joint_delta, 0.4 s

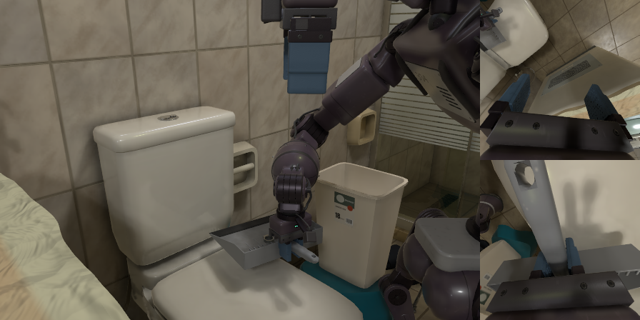R joints 78 32 -68 99 -135 85 -42, 565 16 552, -1 2 -100, 84 54 0, 22. L joints 74 127 -25 118 -59 85 -151, 584 421 1046, 2 0 -100, 0 100 0, 94. Torso joints 64. Camera 624 876 1105, 7 -94 -33, -100 -6 -2

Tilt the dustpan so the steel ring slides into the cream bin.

R501501495504500504505478 L496495505497499507502500 T504
